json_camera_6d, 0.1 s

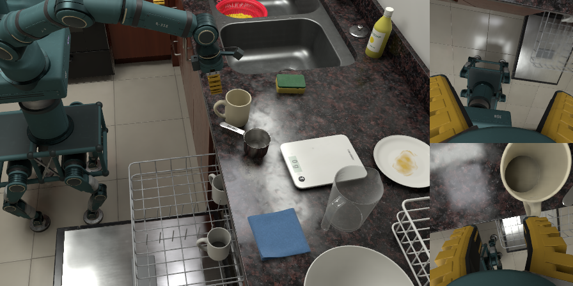R 0 -187 1366, 14 64 76, 11 75 -65, 50. L -188 -481 1458, -3 66 75, 17 75 -64, 87. Camera 1413, 3 -66 -75
{"right": {"position": [0.000, -0.187, 1.366], "rotation": [0.984, -0.178, -0.031, 0.115, 0.750, -0.651], "gripper": 0.050}, "left": {"position": [-0.188, -0.481, 1.458], "rotation": [0.985, -0.108, 0.133, 0.169, 0.747, -0.643], "gripper": 0.087}}

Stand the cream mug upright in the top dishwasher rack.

{"right": {"position": [0.004, -0.172, 1.346], "rotation": [0.982, -0.185, -0.026, 0.124, 0.749, -0.650], "gripper": 0.048}, "left": {"position": [-0.188, -0.481, 1.458], "rotation": [0.985, -0.109, 0.133, 0.169, 0.747, -0.643], "gripper": 0.087}}
